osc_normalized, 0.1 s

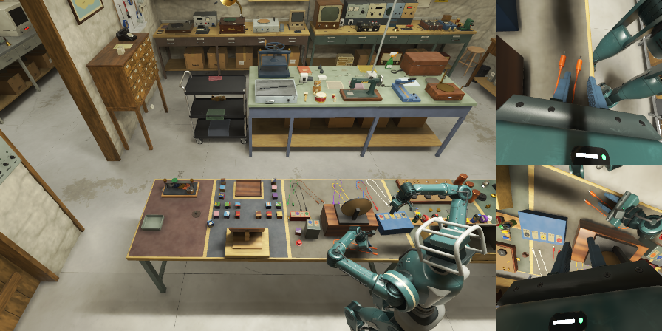R 372 -170 1158, 0 0 -100, 0 100 0, 31. L 338 -53 864, -45 -46 -76, -72 69 1, 31. Base. Camera -18 1046 2500, 62 -34 -71, -49 -87 -2

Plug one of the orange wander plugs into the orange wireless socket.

[0.000, 0.000, 0.000, 0.000, 0.000, 0.000, 0.44, -0.001, -0.001, -0.010, 0.000, 0.000, 0.000, 0.43, 0.000, 0.000, 0.000]
